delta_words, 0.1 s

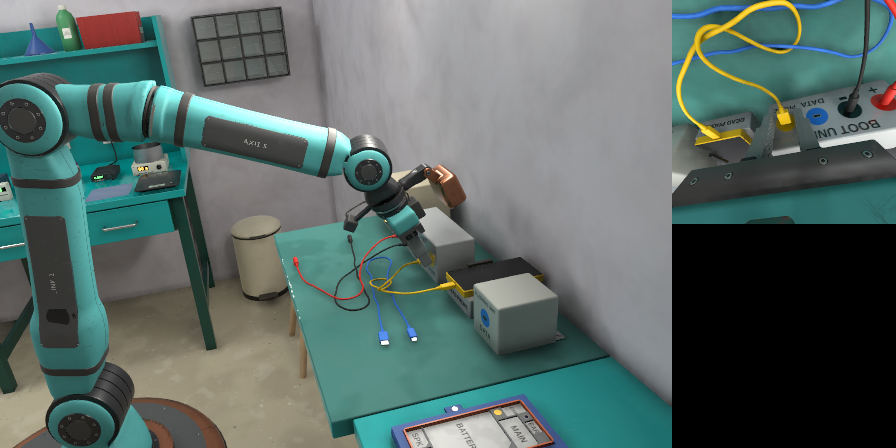R 118 472 945, 41 91 10, -22 -1 98, 29. Camera 529, -4 38 92, 99 10 0

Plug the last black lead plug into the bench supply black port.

R left 4 up 9 near 1 ccw 2 tipright 1
